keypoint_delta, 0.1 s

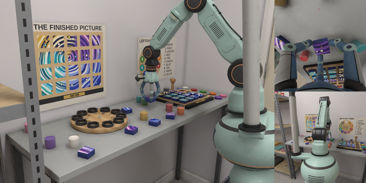R 81 375 1318, 0 100 -1, -4 1 100, 49, tips 0 -32 146, 28 17 146, -28 16 146. Base. Camera 1297, 1 25 97, 100 -2 0

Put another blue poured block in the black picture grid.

R531496536499500515501500485t500506498i495496498m506496498 B500500500
